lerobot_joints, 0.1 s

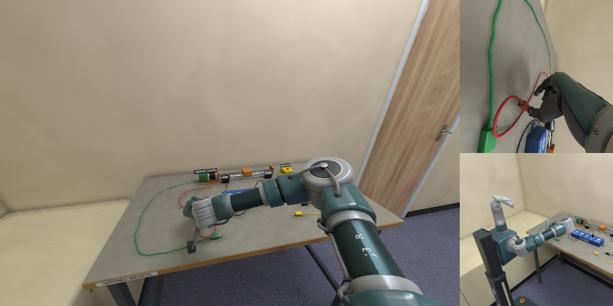R joints 103 31 -119 102 -143 50 -143, 645 -56 35, 49 -41 -77, 64 77 0, 15, tips 15 26 125, 15 69 125, 6 43 74, -10 40 66, -21 39 59. Torso joints 614. Base. Head -17 23. Camera 143 -30 522, 88 -27 -39, -29 -96 0
{"j1.pos": 103.2, "j2.pos": 30.9, "j3.pos": -119.2, "j4.pos": 102.2, "j5.pos": -142.7, "j6.pos": 50.0, "j7.pos": -143.3, "grip.pos": 16, "thumb_x.pos": 14.9, "thumb_y.pos": 25.5, "thumb_z.pos": 124.5, "index_x.pos": 15.4, "index_y.pos": 68.6, "index_z.pos": 125.3, "middle_x.pos": 6.1, "middle_y.pos": 43.3, "middle_z.pos": 73.7, "ring_x.pos": -10.0, "ring_y.pos": 39.8, "ring_z.pos": 66.1, "little_x.pos": -21.1, "little_y.pos": 38.7, "little_z.pos": 59.3, "t1.pos": 614.2, "forward.pos": 0.0, "left.pos": 0.0, "turn_left.pos": 0.0, "pan.pos": -17.0, "tilt.pos": 22.7}

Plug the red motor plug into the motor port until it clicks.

{"j1.pos": 102.6, "j2.pos": 30.3, "j3.pos": -119.2, "j4.pos": 101.5, "j5.pos": -143.2, "j6.pos": 49.8, "j7.pos": -143.0, "grip.pos": 16, "thumb_x.pos": 15.1, "thumb_y.pos": 25.4, "thumb_z.pos": 124.5, "index_x.pos": 15.4, "index_y.pos": 68.7, "index_z.pos": 125.3, "middle_x.pos": 6.0, "middle_y.pos": 43.5, "middle_z.pos": 74.0, "ring_x.pos": -10.0, "ring_y.pos": 39.9, "ring_z.pos": 66.1, "little_x.pos": -20.8, "little_y.pos": 38.6, "little_z.pos": 59.2, "t1.pos": 614.1, "forward.pos": 0.0, "left.pos": 0.0, "turn_left.pos": 0.0, "pan.pos": -16.9, "tilt.pos": 22.5}
